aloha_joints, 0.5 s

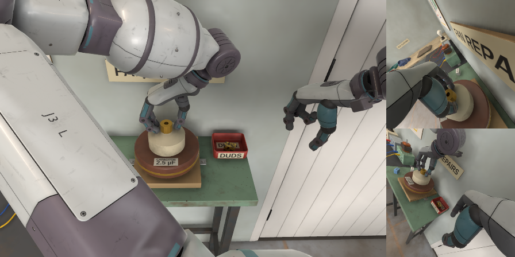R joints 130 46 -72 138 74 -85 65, 541 -22 1016, 0 0 -100, 88 48 0, 35, tips 21 20 154, 21 96 155, 9 54 92. L joints -10 137 45 118 96 -100 154, 642 311 955, 1 1 -100, 7 -100 -1, 38, tips 22 -29 153, 34 -87 154, 9 -87 154. Torso joints 292. Base. Camera 75 273 1432, 75 -5 -65, -3 -100 4
[-0.180, 2.385, 0.785, 2.058, 1.676, -1.752, 2.682, 0.32, 0.022, -0.029, 0.153, 0.034, -0.087, 0.154, 0.009, -0.087, 0.154, 2.277, 0.794, -1.262, 2.414, 1.300, -1.489, 1.128, 0.29, 0.021, 0.020, 0.154, 0.021, 0.096, 0.155, 0.009, 0.054, 0.092, 0.292, 0.000, 0.000, 0.000]

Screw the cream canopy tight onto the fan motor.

[-0.178, 2.383, 0.784, 2.063, 1.668, -1.750, 2.668, 0.24, 0.021, -0.034, 0.153, 0.034, -0.081, 0.154, 0.009, -0.081, 0.154, 2.277, 0.795, -1.262, 2.414, 1.300, -1.488, 1.128, 0.29, 0.021, 0.020, 0.154, 0.022, 0.097, 0.155, 0.009, 0.054, 0.092, 0.292, 0.000, 0.000, 0.000]
